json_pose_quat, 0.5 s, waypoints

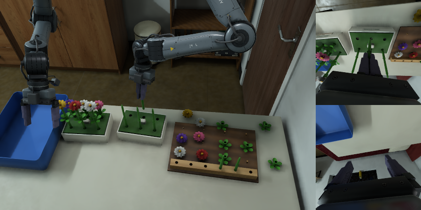R 450 -219 1042, 57 0 -82, 0 100 0, 94. L 212 87 949, 33 -9 -94, 26 97 0, 7. Base. Camera 964 294 1787, -64 -12 -76, -12 99 -5
{"right": {"position": [0.450, -0.219, 1.042], "rotation": [0.300, -0.002, 0.954, -0.001], "gripper": 0.094}, "left": {"position": [0.212, 0.087, 0.949], "rotation": [0.173, 0.128, 0.976, -0.021], "gripper": 0.007}, "base": [0.000, 0.000, 0.000]}

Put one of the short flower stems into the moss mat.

{"left": {"position": [0.225, 0.025, 0.926], "rotation": [0.173, 0.135, 0.975, -0.023], "gripper": 0.005}}
